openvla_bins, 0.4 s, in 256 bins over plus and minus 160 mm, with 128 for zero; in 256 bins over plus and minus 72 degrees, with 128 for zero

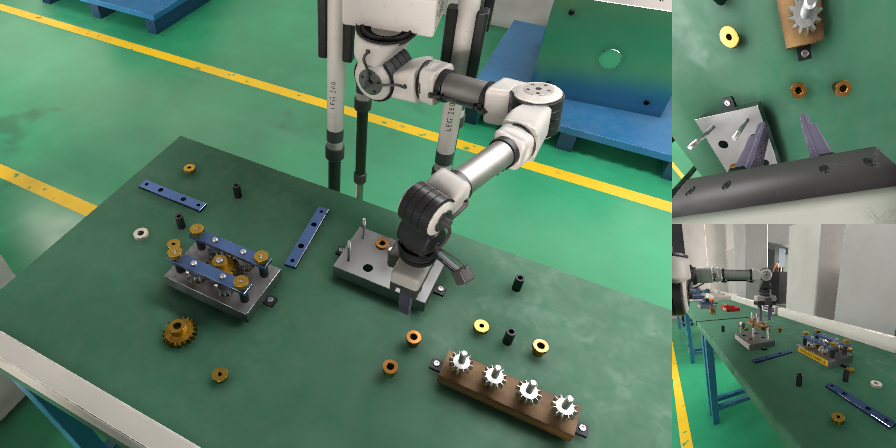R 134 129 965, 0 68 73, -47 65 -60, 44. Base. Camera 887, -1 -69 -73

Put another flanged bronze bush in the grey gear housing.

133 167 132 128 128 128 103 128 128 128
